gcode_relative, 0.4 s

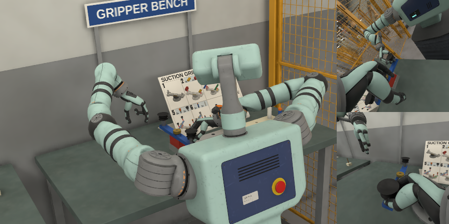R 460 -106 152, 0 71 -71, 100 0 0, 12, tips 14 25 104, 18 50 104, 3 49 104. L 570 58 235, 0 0 -100, 51 86 0, 31, tips 13 -9 104, 13 -70 105, 6 -37 62. Base. Camera -849 681 845, 83 -44 -36, -49 -87 -7

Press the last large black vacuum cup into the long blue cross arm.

T1 G91 G1 X-0.1 Y0.0 Z-5.7 A0.0 B0.0 C0.0 S0.0
T2 G91 G1 X-0.7 Y0.3 Z0.2
